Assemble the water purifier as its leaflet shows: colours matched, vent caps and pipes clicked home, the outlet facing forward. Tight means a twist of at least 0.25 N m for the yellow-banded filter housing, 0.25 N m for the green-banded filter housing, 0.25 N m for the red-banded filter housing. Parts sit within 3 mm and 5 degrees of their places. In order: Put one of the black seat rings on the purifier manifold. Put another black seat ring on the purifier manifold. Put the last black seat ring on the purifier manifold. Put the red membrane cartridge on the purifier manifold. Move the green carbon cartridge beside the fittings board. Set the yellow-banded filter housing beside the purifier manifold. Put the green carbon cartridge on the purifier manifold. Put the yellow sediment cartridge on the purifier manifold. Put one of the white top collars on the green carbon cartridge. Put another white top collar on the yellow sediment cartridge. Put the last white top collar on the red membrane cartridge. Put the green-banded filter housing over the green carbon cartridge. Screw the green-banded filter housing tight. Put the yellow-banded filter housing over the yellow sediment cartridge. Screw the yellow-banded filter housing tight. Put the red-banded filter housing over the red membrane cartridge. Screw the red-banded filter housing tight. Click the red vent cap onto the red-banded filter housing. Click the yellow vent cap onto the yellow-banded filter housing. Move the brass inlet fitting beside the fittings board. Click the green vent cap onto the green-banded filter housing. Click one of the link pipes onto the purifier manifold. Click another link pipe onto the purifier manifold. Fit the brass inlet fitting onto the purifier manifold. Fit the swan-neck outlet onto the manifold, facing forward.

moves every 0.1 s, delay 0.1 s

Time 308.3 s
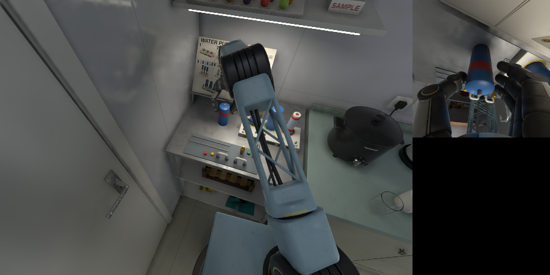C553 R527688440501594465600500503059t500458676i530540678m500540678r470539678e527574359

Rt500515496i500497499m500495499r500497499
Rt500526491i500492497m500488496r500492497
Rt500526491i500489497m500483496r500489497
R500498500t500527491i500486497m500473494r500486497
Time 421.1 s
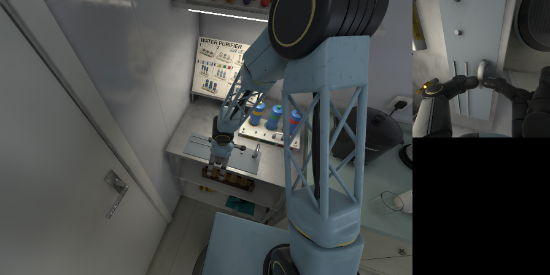C553 R522704375506598519467520408005t500483658i530622659m500511660r470621661e544529328

R500492500i500494505m500494497r500499501
R501494500i500493505m500493497r500499500
Rt500505497i500492506m500492496r500498501
Ri500492505r500498502
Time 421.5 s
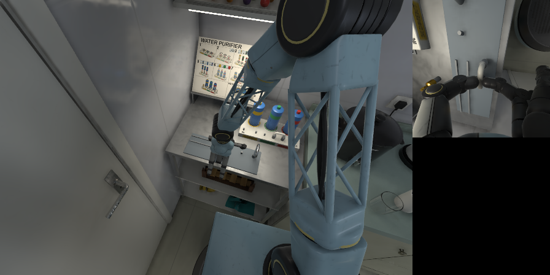C553 R522701375507598519467520408004t500483658i530616664m500511660r470617663e547527326

Rt500506497i500493505m500490495r500493505
Rt500507497i500494504r500492505
R500494501i500498501m500489494r500496503
R501484502t500508496i500501499m500488493r500498501
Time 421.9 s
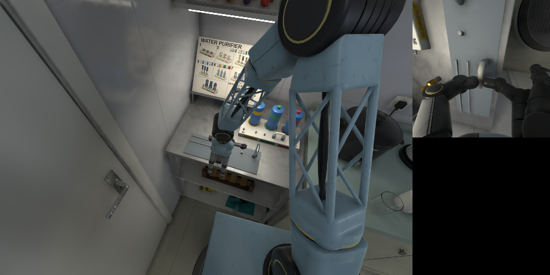C553 R522701375506598519467520408004t500483658i530607670m500511660r470611668e547527326

R506473508i500503498m500487492e521487485
R512466517t500509495m500486492r500500499e521485481
R518467527m500485491r500500499e522489485
R523474535e528496495
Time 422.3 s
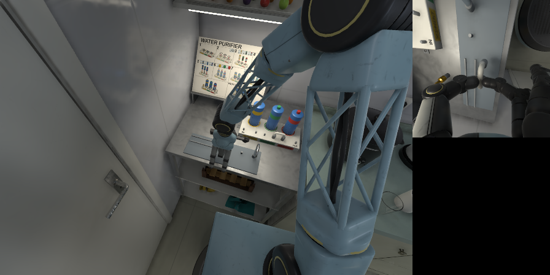C553 R525690379507598520467521408004t500484658i530608669m500511660r470609669e554522320

R528481540499500501500t500510494m500484490r500499501e531503503
R532484540e531506506
R535485536t500511493i500499501m500482489
R540486531500501500500
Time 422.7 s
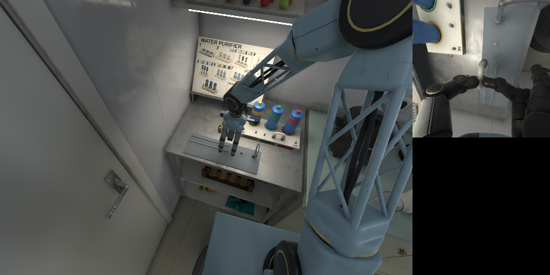C553 R536680395506598518467519407004t500484658i530609669m500511660r470609669e567522320

R544486525t500512493i500497501m500481488r500498501
R547486519500500500500
R550488513t500513492i500498501m500480487r500497502
R551492509
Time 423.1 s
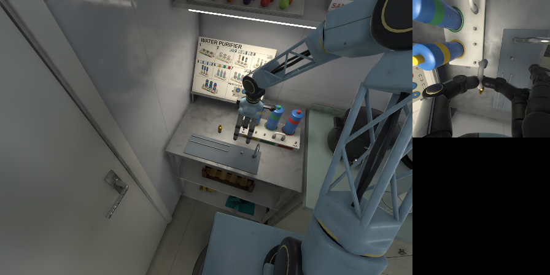C553 R555674407506598518467519407004t500484658i530606670m500511660r470607670e580523320

R546501507t500514492i500498502m500478486r500498502
R536513505
R523527503t500515491i500497502m500477484r500497501
R510537501i500497501r500499500
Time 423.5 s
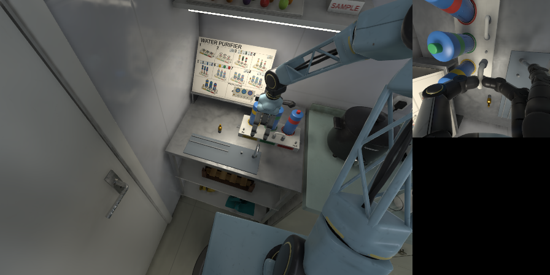C553 R574675410506598518467518407004t500484659i530605672m500511661r470605672e591525319

R502537500t500515490m500476483r500499500
R499529499t500516490i500498501m500475482r500498501
R499518499500500500500
Rt500517489i500498501m500474481r500497502
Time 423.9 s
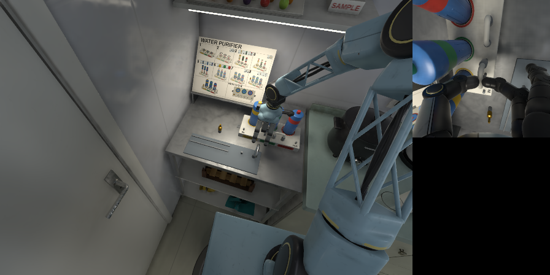C553 R577690411506598518467518407004t500484659i530601673m500511661r470603672e592532327

hold
Ri500497501m500473480r500497501
hold
R499502499501500499500t500518488i500498501m500472479r500497501
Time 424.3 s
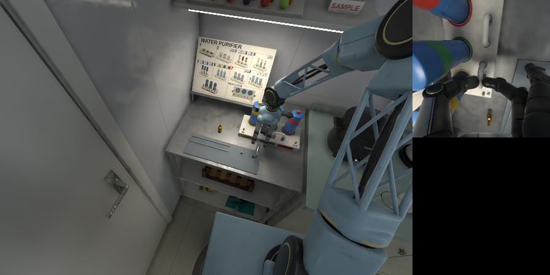C553 R577691411506598518467518407004t500484659i530599674m500511661r470600674e592533329

R496505499502500498500t500519487i500498501m500471478
R495507499
R498508500i500498501m500470477r500498501
R501506500
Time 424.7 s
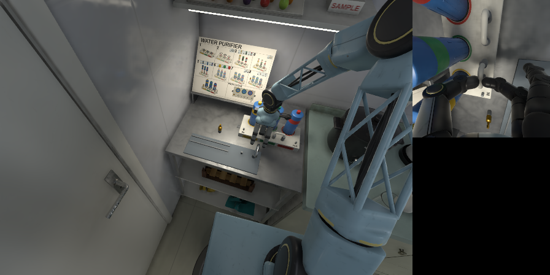C553 R576693410507598519467521408004t500484659i530597675m500511661r470597675e588533330

hold
hold
hold
hold
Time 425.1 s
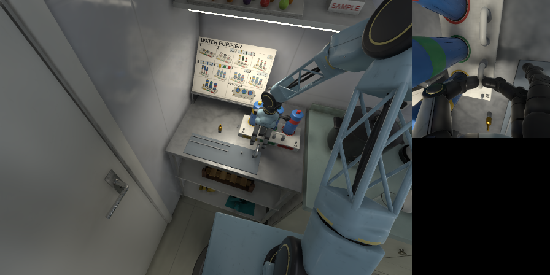C553 R576695410507598519467521408004t500484659i530596676m500511661r470596676e588534331

R500505500
R500509500
R500510500
R499508499
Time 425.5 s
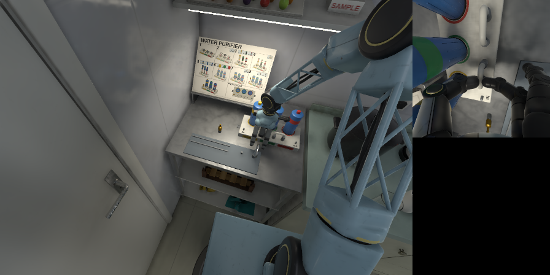C553 R576697410507598519467521408004t500484659i530596676m500511660r470596676e587535332

R500511500
R500513500i500499501m500471479r500499501
R499513500
R499513499
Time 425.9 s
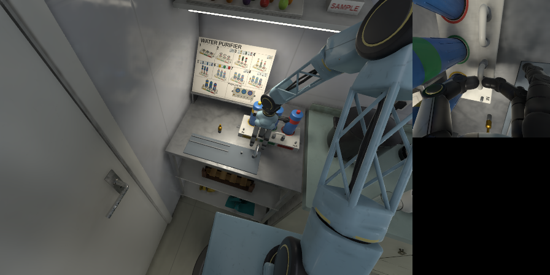C553 R576698411507598520467521408004t500484657i530595676m500511659r470595676e587536334

hold
hold
R499507499
R499503499
R499499499
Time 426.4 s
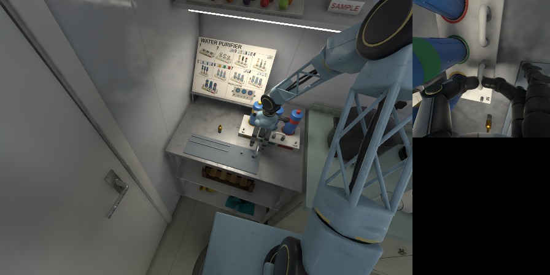C553 R576698411507598520467521408003t500484657i530595677m500510659r470595677e587536333

R499496500
R499496500
hold
hold
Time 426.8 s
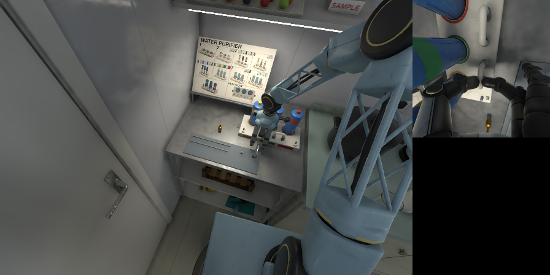C553 R576697410507598519467520408003t500484658i530595677m500510661r470595677e588535332

Rt500510494m500484490
Rt500500499m500499500
Rt500499500m500501500
hold
Rt500499500m500501500
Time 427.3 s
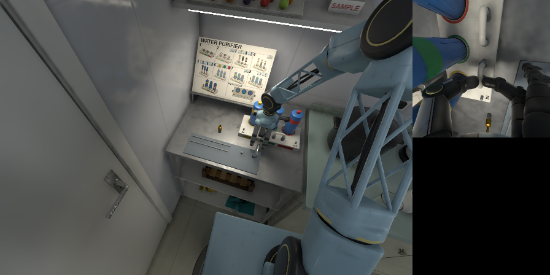C553 R576697410507598519467521408005t500483658i530595677m500511661r470595677e588535332

Rt500498500m500501500
Rt500494500i500502499m500505500r500502499
Rt500492500i500515491m500509499r500516491
Rt500491500i500519489m500511499r500519489
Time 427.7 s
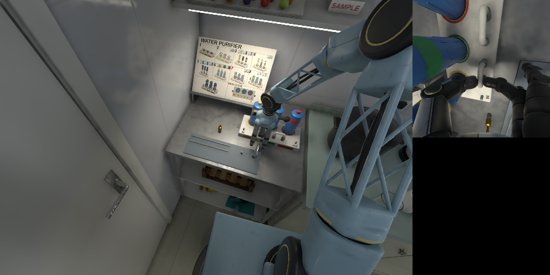C553 R576697410507598519467521408010t500480658i530596676m500514661r470596676e587535332

Ri500520488m500509499r500519488
Rt500497500i500516488r500515489
Ri500511491m500502500r500511491
Ri500507494r500508494
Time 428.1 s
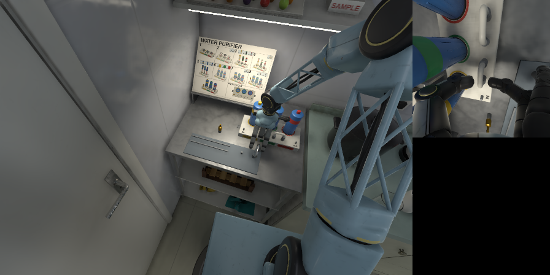C553 R576697410507598519467521408027t500473658i530619662m500524660r470618662e587535332

hold
R500495500r500502498
R500486500
R500475499r500501499
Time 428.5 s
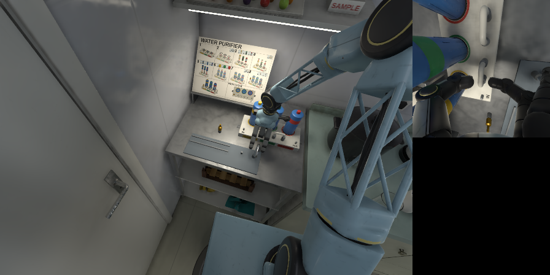C553 R576695410507598519467521408028t500473658i530624657m500524660r470623658e588535331

R500468499r500503497
R500462500r500503497
R498456501i500501500r500504496
R492457502499504501500
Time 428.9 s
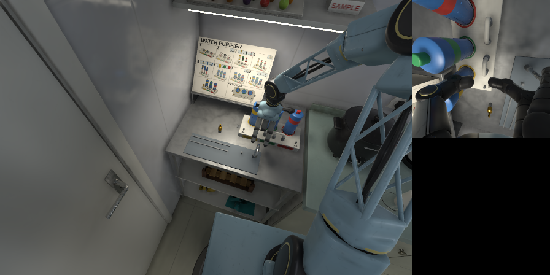C553 R576680410508598520467521408028t500473658i530624657m500524660r470620661e589528323

R484466503499509502500r500505496
R472482506498515504500
R460500509497521505500
R454513510497524505500
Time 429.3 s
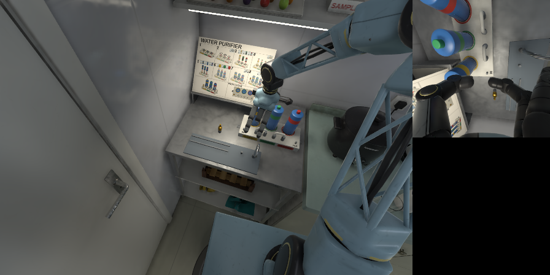C553 R567668412506598517451517415028t500473658i530624658m500524660r470624658e586523317

R452520510496524505500
R453521509496525505500
R453522509497525504500
R453522509497525504500
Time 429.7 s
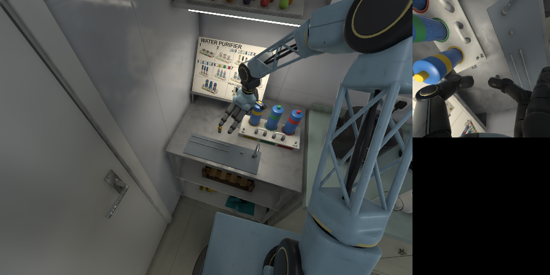C553 R546677416504600509421508439028t500473658i530624658m500524660r470625657e575529329

R453522509496524503500
R457525509496523503500
R461529508497520502500
R472527506498515502500e476520518
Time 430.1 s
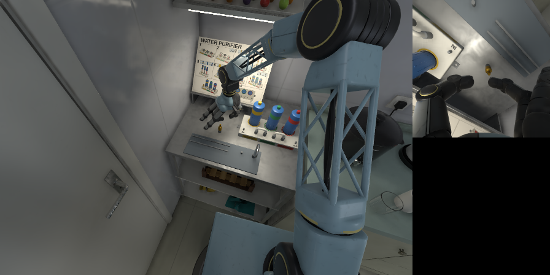C553 R526687420501600501404502471028t500473658i530624658m500524660r470625657e563538340

R485523503499508501500e485515513
R495515501
R499506500
hold
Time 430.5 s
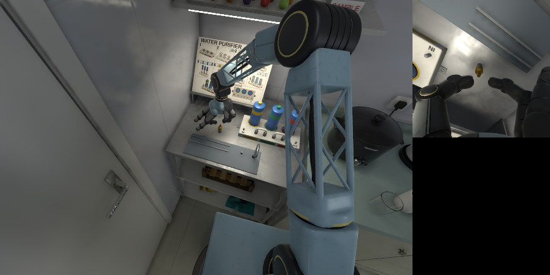C553 R520696421500600499402500482028t500473658i530624658m500524660r470625657e555546347

hold
hold
R502508502
R503517502501501501500
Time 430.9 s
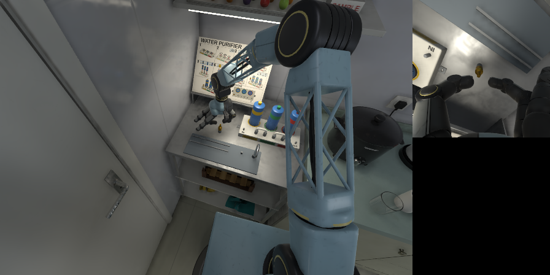C553 R520696421500600500402500481028t500473658i530624658m500524660r470625657e555546347

R502522502
R501521500500500500500
R500516500
R500511500
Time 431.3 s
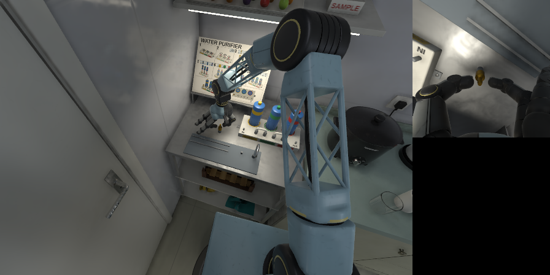C553 R520705421500600500402500482028t500473658i530624658m500524660r470625657e555551350

R500506499
hold
hold
hold
Rt500504500m500496500
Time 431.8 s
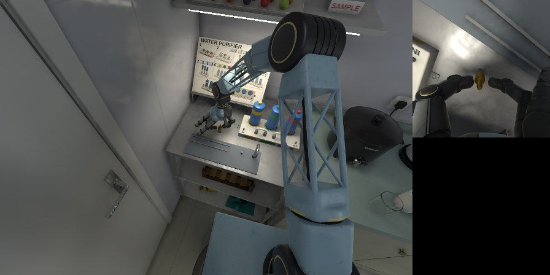C553 R520708421500600500402500482028t500473658i530624658m500524660r470625657e555553352

Rt500505500m500495500
Rt500505500m500495500
Rt500504500m500495500
Rt500499500m500495500
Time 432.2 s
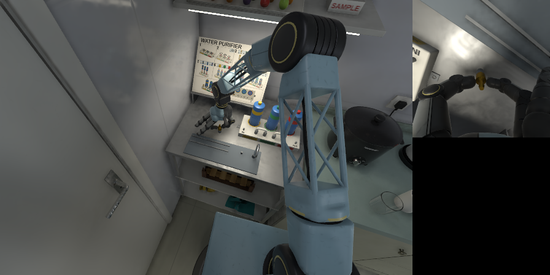C553 R520708421500600500402500482019t500477658i530624658m500520660r470625657e555553352

Rt500500498m500497498r500498501
Rt500503497i500497503m500494496r500495504
Rt500506496i500493506m500492495r500493506
R500496500i500490508r500492506
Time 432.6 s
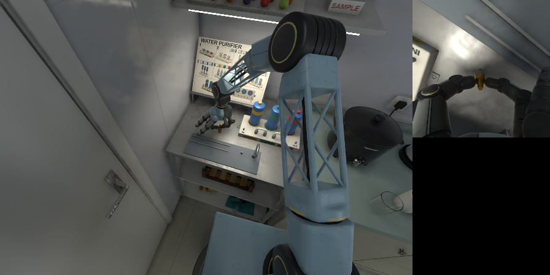C553 R520708421500600500402500482017t500477657i530623659m500517659r470622659e555553352

R500491500t500506498i500491507m500492497r500492506
R500488500i500492506r500492506
R501487500t500506498i500492505r500492505
R501490500t500506498i500493505m500491496r500492505
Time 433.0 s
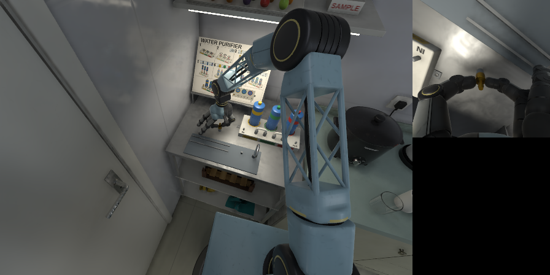C553 R520704421500600500402500482016t500478657i530612667m500517660r470612666e555551350

Ri500494503m500490496r500492505
R500499500i500495503r500492505
Ri500498501r500492505
Rt500506497i500496502r500492504
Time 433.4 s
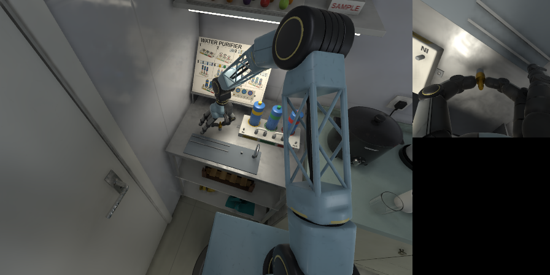C553 R520702421500600500402500482015t500478658i530604672m500517660r470603673e555549349

R504498500500503500500t500511495i500499500m500483491r500497501
R512496499500510500500t500517490m500474483
R521493498500518501500t500519489i500498501m500472481r500500499
R529491497500525501500t500520488i500495502m500471480r500499501
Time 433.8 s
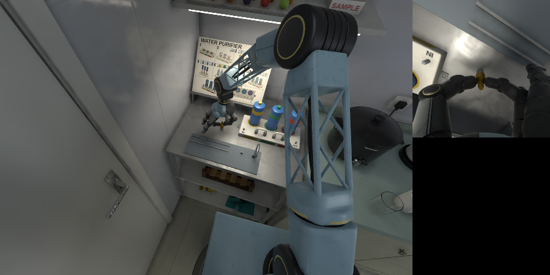C553 R524701421500600500400500492014t500479658i530602673m500516660r470598675e556548349

R535489497500530501500r500498501
R537488497500532501500i500495502m500470480r500498501
R539488497500533501500i500497501r500498501
R538488497500533501500
